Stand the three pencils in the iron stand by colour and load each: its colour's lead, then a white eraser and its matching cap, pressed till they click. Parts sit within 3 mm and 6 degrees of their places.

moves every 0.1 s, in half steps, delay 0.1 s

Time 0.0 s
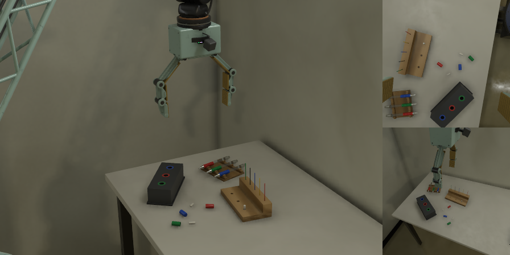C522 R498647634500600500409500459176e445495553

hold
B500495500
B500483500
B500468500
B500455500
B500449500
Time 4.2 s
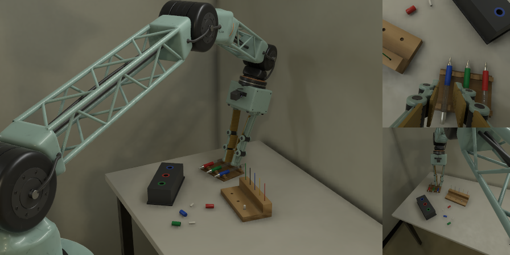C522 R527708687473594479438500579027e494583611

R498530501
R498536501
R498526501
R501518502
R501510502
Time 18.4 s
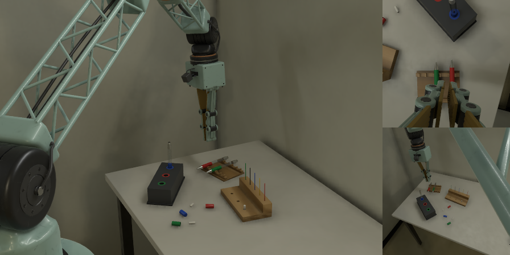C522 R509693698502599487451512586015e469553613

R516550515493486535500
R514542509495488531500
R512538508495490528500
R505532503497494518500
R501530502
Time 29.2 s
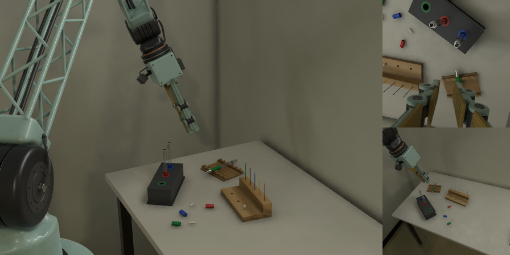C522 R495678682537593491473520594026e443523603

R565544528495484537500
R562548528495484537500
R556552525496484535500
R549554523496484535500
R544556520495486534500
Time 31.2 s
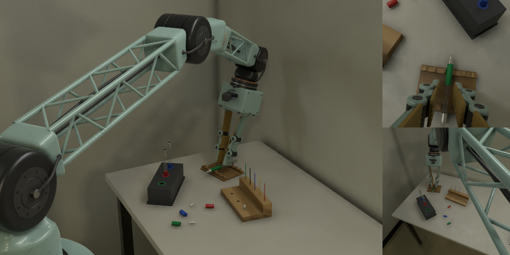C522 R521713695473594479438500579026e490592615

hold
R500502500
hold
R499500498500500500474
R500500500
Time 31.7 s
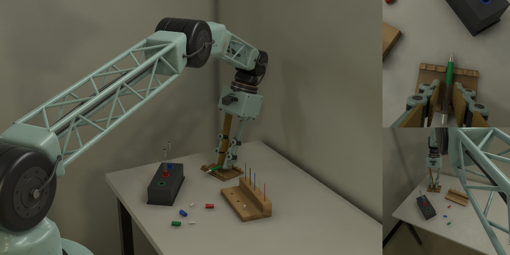C522 R521715695473594479439500579026e490594616

hold
hold
hold
hold
hold
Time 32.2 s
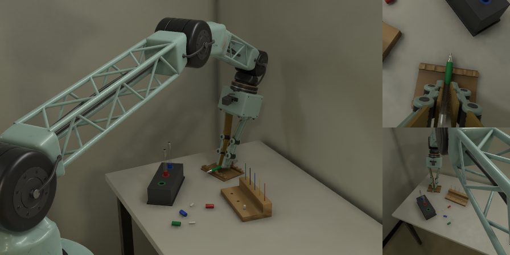C522 R521715695473594479439500579011e490594616

hold
R500484500
R499468498502502499500
R499458496510506502500
R498460494520512504500
R495458488525518505500
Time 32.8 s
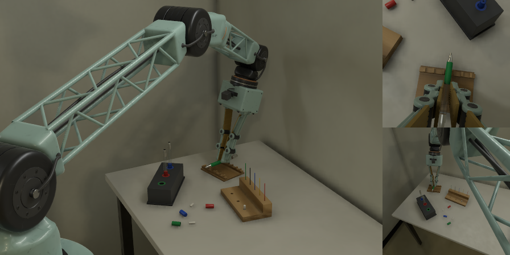C522 R520710694472595483440497580011e490587614

R490452482527520503500
R483448478526522499500
R479448473524522497500
R471446470522522494500
R467444468520522493500
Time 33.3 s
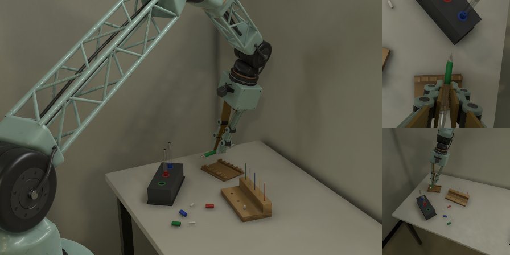C522 R516698689472595511456477587011e491551601

R460442463518522490500
R457444460517522486500
R450444456515522481500
R445442452513520478500
R441442448512520474500
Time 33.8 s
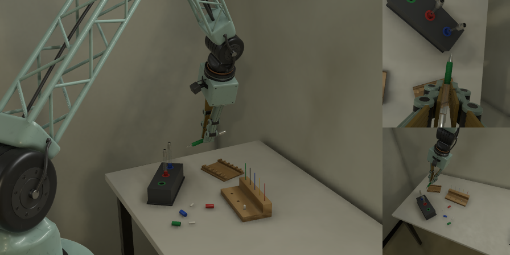C522 R506684679489593534471464589011e478518585

R437446449509518471500
R435456448506516468500
R434460449506514468500
R434470449508512467500
R436486442508510464500
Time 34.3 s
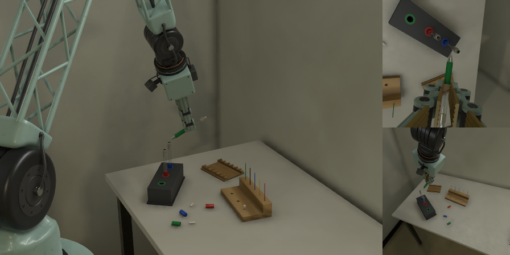C522 R490669666519588543475463589011e453495573

R441490451508508461500
R445500452503508460500
R451506463500506460500
R455514467497506460500
R461522473496504459500
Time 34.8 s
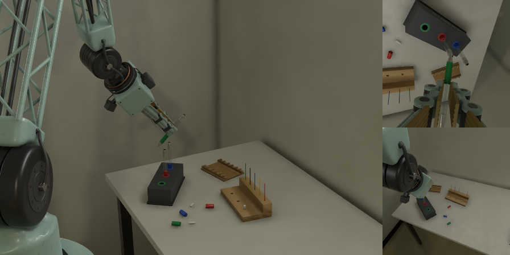C522 R476667653549574546468467589011e431492576

R463528482494502460500
R470534487494502460500
R474542491494502460500
R478548496493502458500
R482554497493502458500
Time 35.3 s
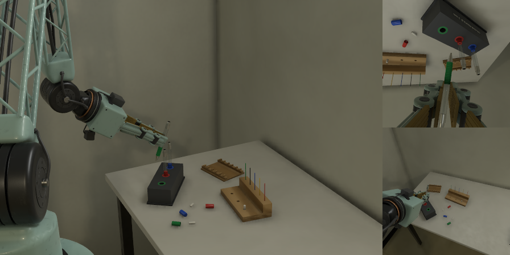C522 R469674648572556542460484590011e411507594

R484556500495502461500
R487558503495502464500
R491552505498502473500
R495544504
R497528503
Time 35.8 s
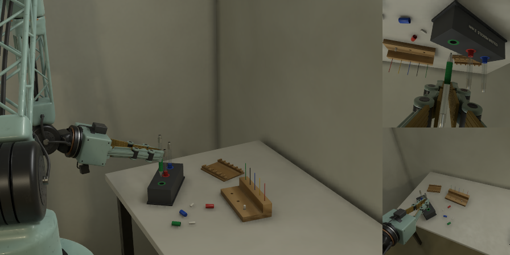C522 R466687647586534538460500591011e394537615

R498512501
hold
R501502502498500501500
R498502501
hold
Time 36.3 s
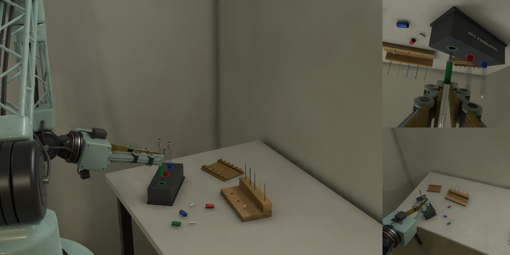C522 R466689647586534538459500591011e393542617

R498504501
R501512502
R501522502
R500532500
R498538501
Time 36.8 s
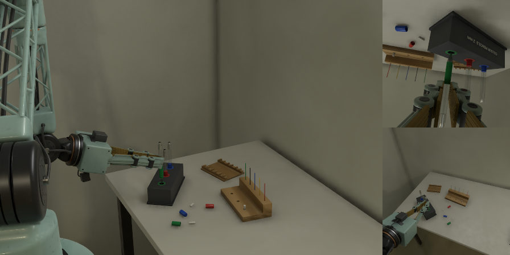C522 R466692647586534538459500591011e393544618

R498540501
R500540500
R500536500498498501500
R500528500
R500516500
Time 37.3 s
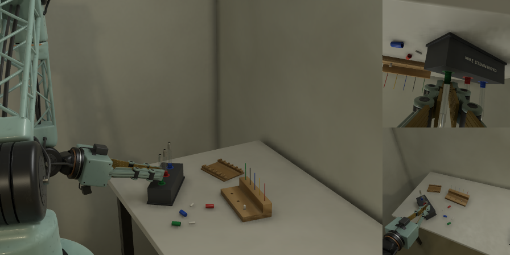C522 R466702647586534538459501591011e392555623

R500506500500500500500
R500502500
hold
hold
R500500500500500500515
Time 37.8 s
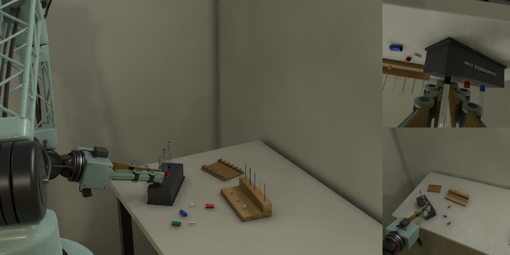C522 R466704647586534538459501591011e392557624

hold
hold
hold
hold
hold
hold
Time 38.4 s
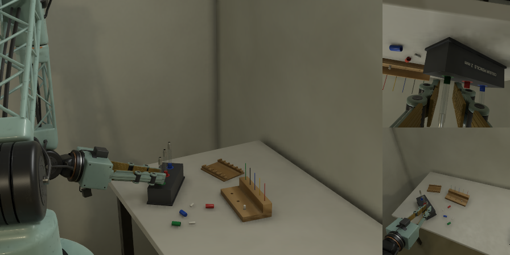C522 R466704647586534538459501591026e392557624

hold
hold
hold
hold
hold
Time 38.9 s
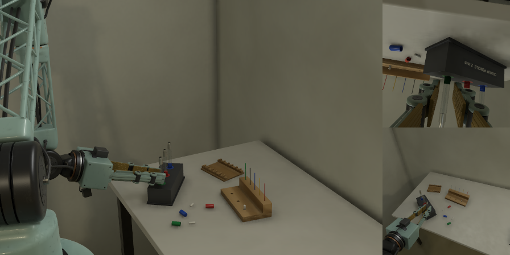C522 R466704647586534538459501591026e392557624

hold
hold
hold
hold
R478474490
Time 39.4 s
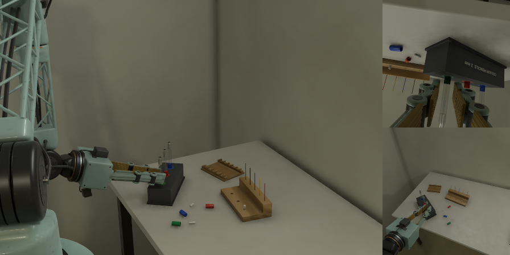C522 R466704647586534538459501591026e392557624

R461446483500500503500
R467430484501496513500
R494436490500494524488
R512440492499494530500
R517440493501494534500
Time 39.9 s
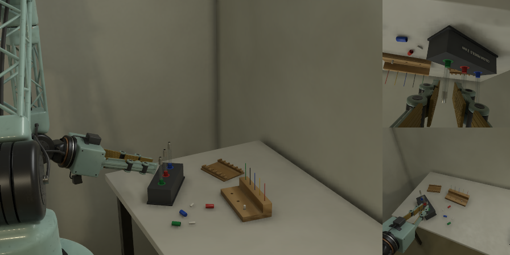C522 R460692645582541541456497590026e390540615

R526444490499496535500
R538448485500496537500
R548454485499496538500
R559462483499498538500
R565468480498498537500
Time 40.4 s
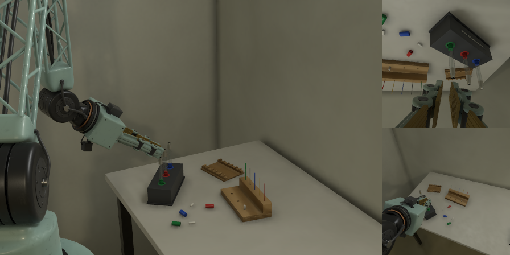C522 R468678642565562544456483588014e413508595

R571478481498498534500
R575484479497498530500
R581492480495498528500
R585500479493498525500
R591504476490498525500
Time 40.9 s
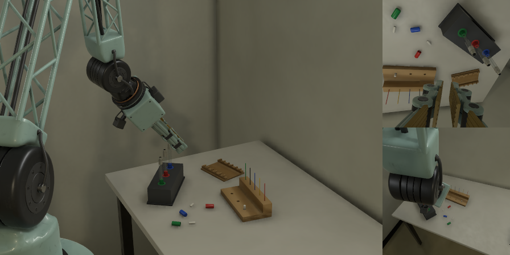C522 R486673637545578543461474588014e441492574

R597510477489496523500
R605514474484494522500
R608520475482492519500
R605524477480490517500
R604528476480488517500
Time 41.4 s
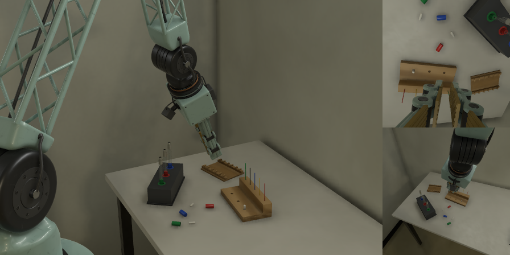C522 R511676631526590534462478590014e465491562

R602532477480484517500
R596536479480480517500
R588534482479478516500
R572530488476478513500
R556524491474478507500
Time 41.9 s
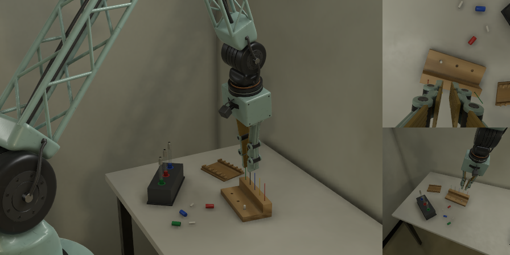C522 R537684625506598519451486586014e489502561

R537520494476478503500
R524516497479482500500
R510520499487490498500
R501522502495496497500
R497514500
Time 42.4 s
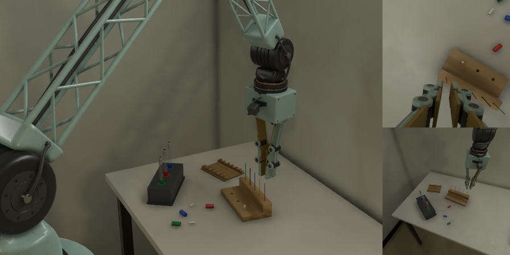C522 R547689624499600500437499578014e497514567

R498504501
hold
hold
R500512500
R501526502
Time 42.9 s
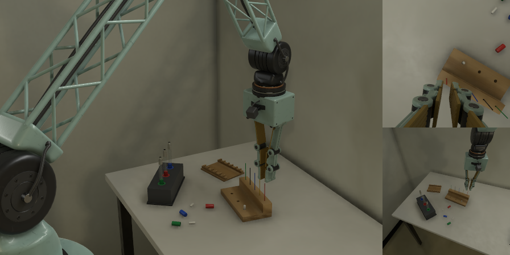C522 R546691624500600500437500577014e497515568

R501532502
R501524502
R500514500
hold
hold
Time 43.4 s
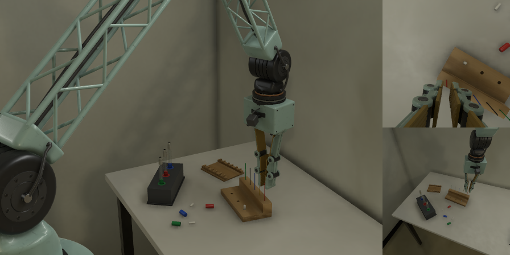C522 R547697624500600500437500577014e499519571

R500500500502500499486
hold
hold
hold
hold
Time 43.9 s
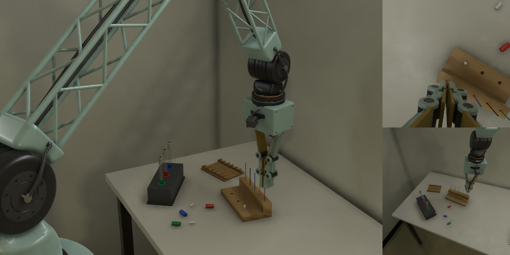C522 R546697624500600500437500577001e499518571

hold
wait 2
R500482500
R500464500
R499438498
R494430502498500501500
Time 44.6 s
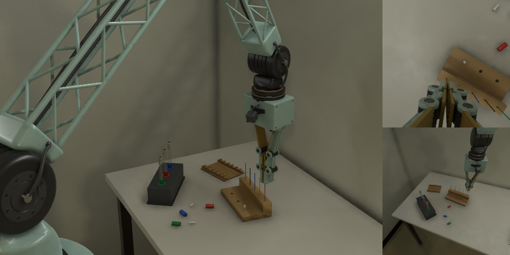C522 R547692624501600501437500577000e498516569

R463432519
R431448539
R409458551
R407460552
R407462549
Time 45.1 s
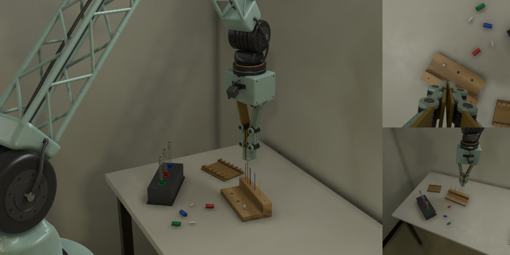C522 R532677632501600500437501578000e485506568

R407464549
R407464552
R407464552
R407468552
R406468550
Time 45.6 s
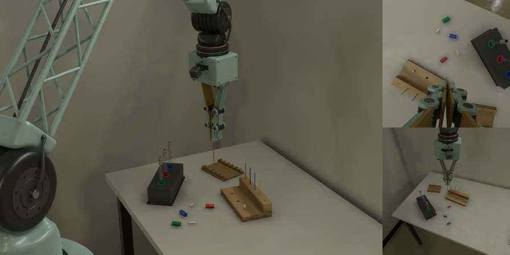C522 R509668645501600500437501577000e469500572

R404468552
R406472553
R406476553
R410484549
R425494542
